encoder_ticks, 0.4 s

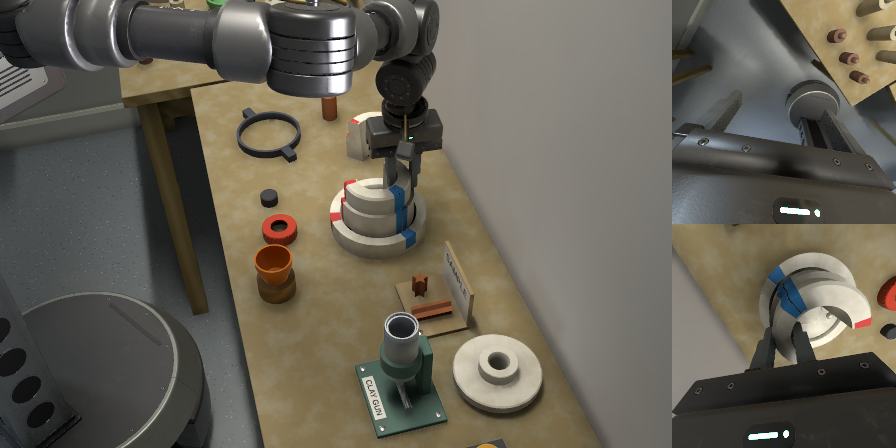R joints 101 70 -123 89 -68 5 57, 438 -578 856, -1 1 -100, -78 62 1, 24. L joints -39 132 35 119 -63 21 150, 442 396 1042, 0 0 -100, 0 -100 0, 110. Torso joints 730. Base. Camera -337 -1170 1745, 51 49 -71, 66 -75 -4
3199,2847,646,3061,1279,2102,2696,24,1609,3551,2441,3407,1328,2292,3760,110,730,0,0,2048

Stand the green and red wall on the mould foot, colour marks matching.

3199,2847,646,3063,1281,2100,2698,48,1609,3551,2441,3407,1328,2292,3760,110,730,0,0,2048
